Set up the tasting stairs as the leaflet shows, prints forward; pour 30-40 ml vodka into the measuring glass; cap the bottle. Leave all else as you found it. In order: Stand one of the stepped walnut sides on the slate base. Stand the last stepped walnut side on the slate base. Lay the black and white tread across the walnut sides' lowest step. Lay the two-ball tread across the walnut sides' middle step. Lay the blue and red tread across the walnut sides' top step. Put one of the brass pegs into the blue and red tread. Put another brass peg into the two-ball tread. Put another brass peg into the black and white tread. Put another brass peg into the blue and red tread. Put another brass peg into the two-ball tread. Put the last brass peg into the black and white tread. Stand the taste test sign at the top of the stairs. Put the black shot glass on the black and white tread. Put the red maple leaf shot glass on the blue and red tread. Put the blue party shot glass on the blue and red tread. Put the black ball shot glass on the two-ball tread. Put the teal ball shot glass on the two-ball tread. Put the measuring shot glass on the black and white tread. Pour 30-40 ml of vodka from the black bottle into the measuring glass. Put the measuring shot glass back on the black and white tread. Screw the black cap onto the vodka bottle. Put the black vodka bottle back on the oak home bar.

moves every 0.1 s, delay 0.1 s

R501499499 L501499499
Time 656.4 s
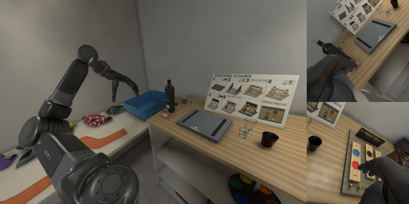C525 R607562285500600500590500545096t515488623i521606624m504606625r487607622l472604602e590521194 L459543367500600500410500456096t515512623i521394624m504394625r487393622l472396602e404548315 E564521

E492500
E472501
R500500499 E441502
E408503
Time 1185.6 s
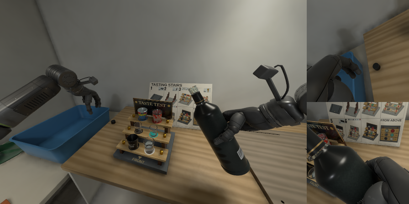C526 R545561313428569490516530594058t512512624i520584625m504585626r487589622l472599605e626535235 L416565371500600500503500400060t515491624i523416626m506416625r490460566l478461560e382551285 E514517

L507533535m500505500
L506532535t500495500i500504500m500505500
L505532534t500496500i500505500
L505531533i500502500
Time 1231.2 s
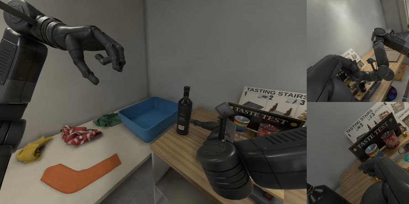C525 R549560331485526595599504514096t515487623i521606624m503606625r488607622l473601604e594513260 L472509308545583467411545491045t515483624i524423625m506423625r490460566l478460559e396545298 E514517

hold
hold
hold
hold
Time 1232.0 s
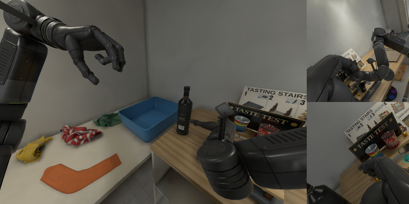C525 R549560331485526595599504514096t515487623i521606624m503606625r488607622l473601604e594513260 L472509308545583467411545491045t515483624i524423625m506423625r490460566l478460559e396545298 E514517

hold
hold
hold
hold
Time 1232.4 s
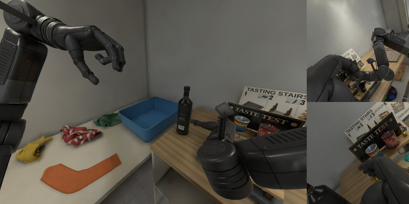C525 R549560331485526595599504514096t515487623i521606624m503606625r488607622l473601604e594513260 L472509308545583467411545491045t515483624i524423625m506423625r490460566l478460559e396545298 E514517

hold
hold
hold
hold
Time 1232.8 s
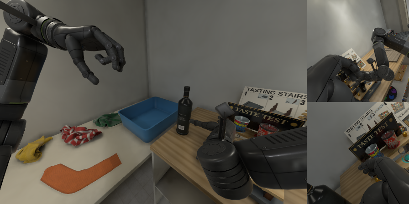C525 R549560331485526595599504514096t515487623i521606624m503606625r488607622l473601604e594513260 L472509308545583467411545491045t515483624i524423625m506423625r490460566l478460559e396545298 E514517

hold
hold
hold
hold
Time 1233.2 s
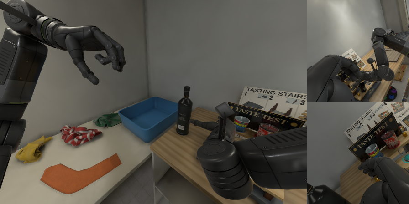C525 R549560331485526595599504514096t515487623i521606624m503606625r488607622l473601604e594513260 L472509308545583467411545491045t515483624i524423625m506423625r490460566l478460559e396545298 E514517

hold
hold
hold
hold
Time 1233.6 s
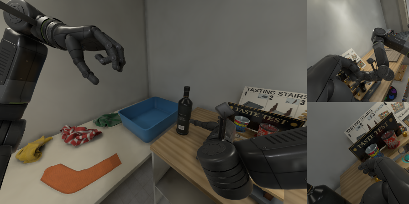C525 R549560331485526595599504514096t515487623i521606624m503606625r488607622l473601604e594513260 L472509308545583467411545491045t515483624i524423625m506423625r490460566l478460559e396545298 E514517

hold
hold
hold
hold
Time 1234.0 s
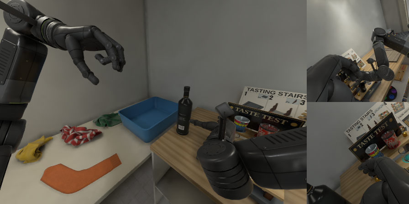C525 R549560331485526595599504514096t515487623i521606624m503606625r488607622l473601604e594513260 L472509308545583467411545491045t515483624i524423625m506423625r490460566l478460559e396545298 E514517

hold
hold
hold
R504484487
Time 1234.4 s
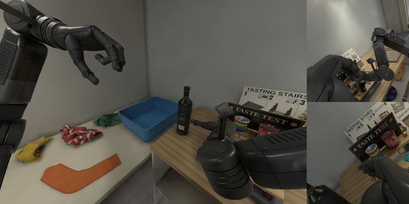C525 R549560331485526595599504514096t515487623i521606624m503606625r488607622l473601604e594513260 L472509308545583467411545491045t515483624i524423625m506423625r490460566l478460559e396545298 E514517

R508469475
R514462469501502500500
R519464470500503500500
R527468475500506500500e519491462
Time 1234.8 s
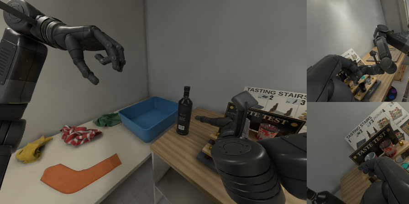C525 R552550323486526596599504514096t515487623i521606624m503606625r488607622l473601604e599509251 L472509308545583467411545491045t515483624i524423625m506423625r490460566l478460559e396545298 E514517

R535473480500510500500e518495465
R542478485500513500500e518501470
R547481488500515500500e518505474
R549484489500515500500e517507477
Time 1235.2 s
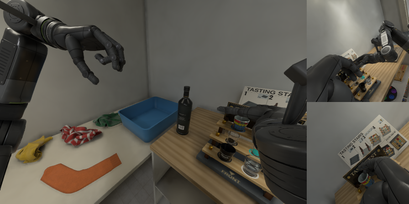C525 R566538315498526597600504501096t515487623i521606624m503606625r488607622l473601604e607507236 L472509308545583467411545491045t515483624i524423625m506423625r490460566l478460559e396545298 E514517

R550484489500516500500e516507479
R549484489501516500500e514508480
R545485490501515500500e511508483
R529490494500509500500e507505490
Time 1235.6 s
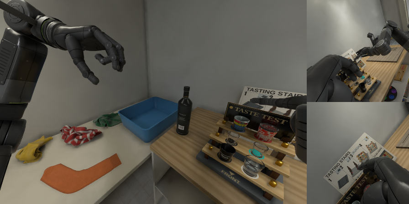C525 R587532311519526595598504479096t515487623i521606624m503607625r488607622l473601604e614510227 L472509308545583467411545491045t515483624i524423625m506423625r490460566l478460559e396545298 E514517

R511495497500504500500
R501499499
hold
hold
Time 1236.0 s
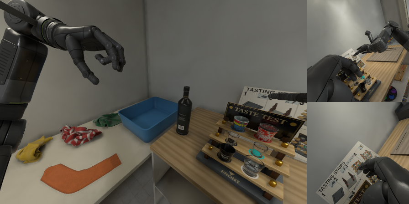C525 R595530310527526593596504471096t515487623i521606624m503607625r488607622l473601604e615511225 L472509308545583467411545491045t515483624i524423625m506423625r490460566l478460559e396545298 E514517

hold
hold
hold
hold
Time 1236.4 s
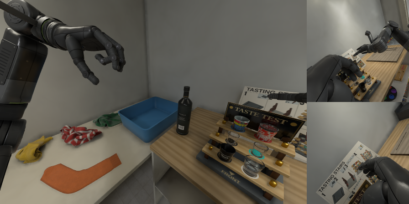C525 R595530310527526593596504471096t515487623i521606624m503607625r488607622l473601604e615511225 L472509308545583467411545491045t515483624i524423625m506423625r490460566l478460559e396545298 E514517

hold
E497500
E479503
E448508
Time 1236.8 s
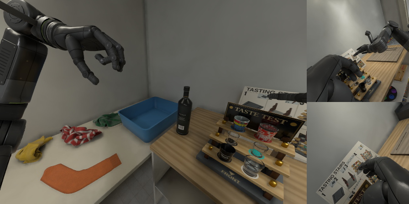C525 R594530310527526593596504471096t515487623i521606624m503607625r488607622l473601604e615511225 L472509308545583467411545491045t515483624i524423625m506423625r490460566l478460559e396545298 E514517

E414513
E391517
E387518
E402515
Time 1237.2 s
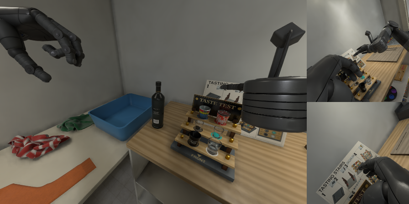C528 R566529334499526597600504500096t515487623i521606624m503607625r488607622l473601604e611510258 L449508297553583481417545466045t515483624i524423625m506423625r490460566l478460559e379544265 E498520

E434510
hold
hold
R501499499
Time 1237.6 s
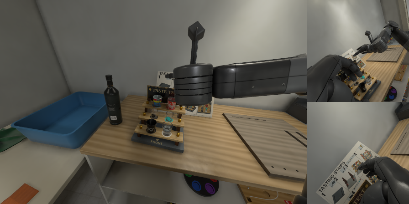C531 R527528350467526591594504533096t515487623i521606624m503607625r488607622l473601604e594509293 L429507276556583500433545441045t515483624i524423625m506423625r490460566l478460559e373543223 E478523

hold
hold
hold
hold
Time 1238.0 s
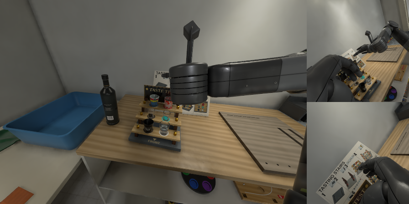C531 R525528350466526590594504534096t515487623i521606624m503607625r488607622l473601604e593509294 L428507275556583501434545440045t515483624i524423625m506423625r490460566l478460559e373543221 E477523

hold
hold
hold
hold
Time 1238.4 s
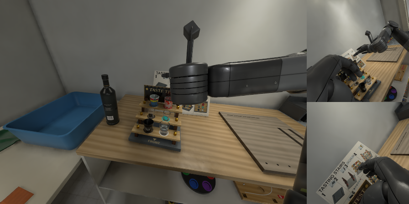C531 R525528350466526590594504534096t515487623i521606624m503607625r488607622l473601604e593509294 L428507275556583501434545440045t515483624i524423625m506423625r490460566l478460559e373543221 E477523

hold
hold
hold
hold
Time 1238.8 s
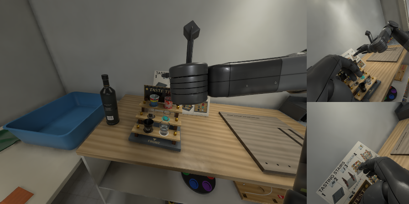C531 R525528350466526590594504534096t515487623i521606624m503607625r488607622l473601604e593509294 L428507275556583501434545440045t515483624i524423625m506423625r490460566l478460559e373543221 E477523

hold
hold
hold
hold
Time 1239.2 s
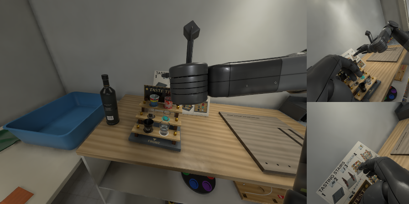C531 R525528350466526590594504534096t515487623i521606624m503607625r488607622l473601604e593509294 L428507275556583501434545440045t515483624i524423625m506423625r490460566l478460559e373543221 E477523

hold
hold
hold
hold
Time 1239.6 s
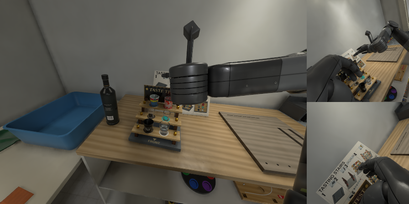C531 R525528350466526590594504534096t515487623i521606624m503607625r488607622l473601604e593509294 L428507275556583501434545440045t515483624i524423625m506423625r490460566l478460559e373543221 E477523

hold
hold
hold
hold
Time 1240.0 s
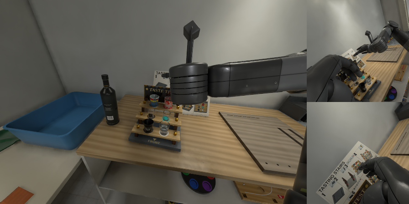C531 R525528350466526590594504534096t515487623i521606624m503607625r488607622l473601604e593509294 L428507275556583501434545440045t515483624i524423625m506423625r490460566l478460559e373543221 E477523

hold
hold
hold
hold
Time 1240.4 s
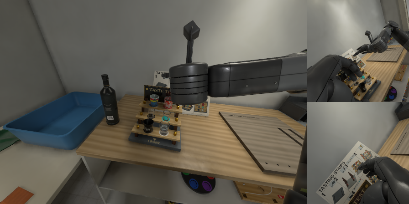C531 R525528350466526590594504534096t515487623i521606624m503607625r488607622l473601604e593509294 L428507275556583501434545440045t515483624i524423625m506423625r490460566l478460559e373543221 E477523

hold
hold
hold
hold
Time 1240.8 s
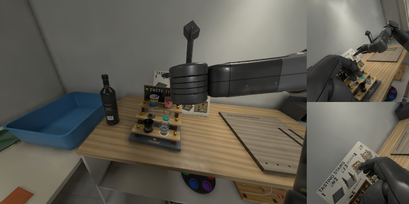C531 R525528350466526590594504534096t515487623i521606624m503607625r488607622l473601604e593509294 L428507275556583501434545440045t515483624i524423625m506423625r490460566l478460559e373543221 E477523

hold
hold
hold
hold
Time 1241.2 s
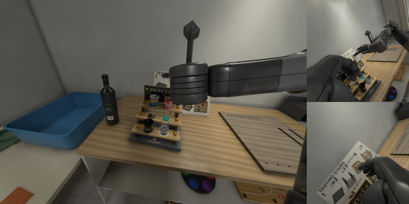C531 R525528350466526590594504534096t515487623i521606624m503607625r488607622l473601604e593509294 L428507275556583501434545440045t515483624i524423625m506423625r490460566l478460559e373543221 E477523

hold
hold
hold
hold
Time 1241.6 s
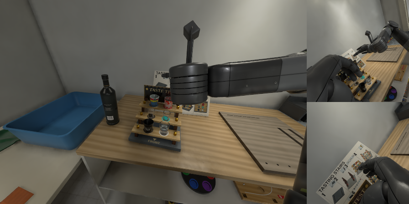C531 R525528350466526590594504534096t515487623i521606624m503607625r488607622l473601604e593509294 L428507275556583501434545440045t515483624i524423625m506423625r490460566l478460559e373543221 E477523

hold
hold
hold
hold
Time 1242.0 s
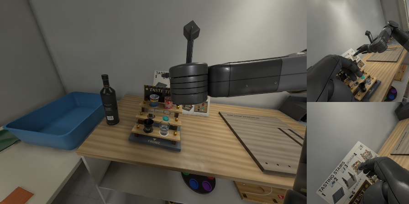C531 R525528350466526590594504534096t515487623i521606624m503607625r488607622l473601604e593509294 L428507275556583501434545440045t515483624i524423625m506423625r490460566l478460559e373543221 E477523

hold
hold
hold
hold
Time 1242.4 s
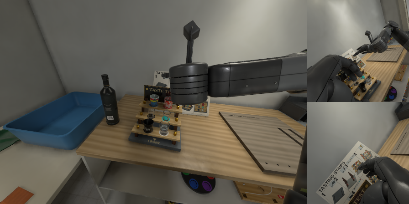C531 R525528350466526590594504534096t515487623i521606624m503607625r488607622l473601604e593509294 L428507275556583501434545440045t515483624i524423625m506423625r490460566l478460559e373543221 E477523

hold
hold
hold
hold
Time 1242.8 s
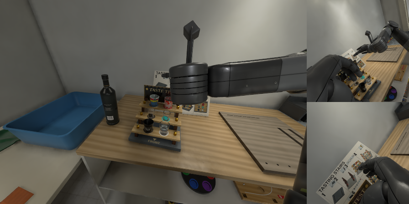C531 R525528350466526590594504534096t515487623i521606624m503607625r488607622l473601604e593509294 L428507275556583501434545440045t515483624i524423625m506423625r490460566l478460559e373543221 E477523

hold
hold
hold
hold
